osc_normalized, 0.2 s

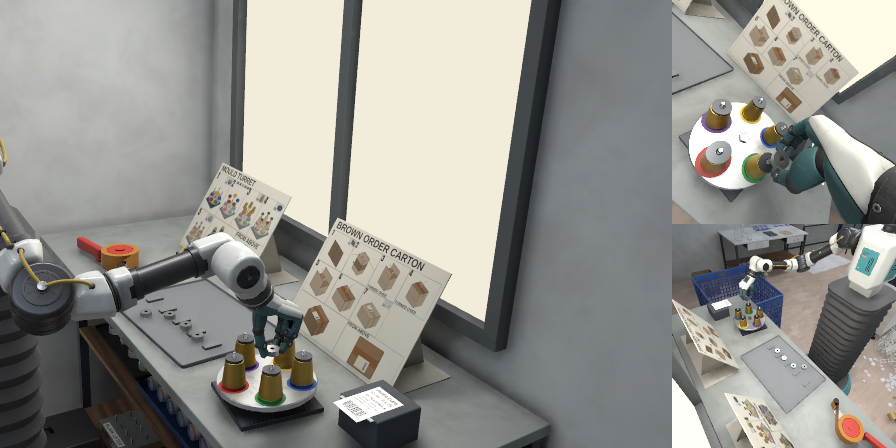R 493 -467 165, -1 1 -100, 98 22 -1, 22, tips 15 27 124, 23 64 125, 6 64 125, -10 43 55, -22 42 51. Base. Camera -140 -1526 827, 55 77 -31, 82 -56 7

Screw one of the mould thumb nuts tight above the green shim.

[0.000, 0.004, 0.002, 0.000, 0.000, 0.000, 0.86, 0.000, 0.000, 0.000, 0.000, 0.000, 0.000, 0.000, 0.000, 0.000, 0.000, 0.000, 0.000, 0.000, 0.000, 0.000, -0.002, 0.002, 0.003]
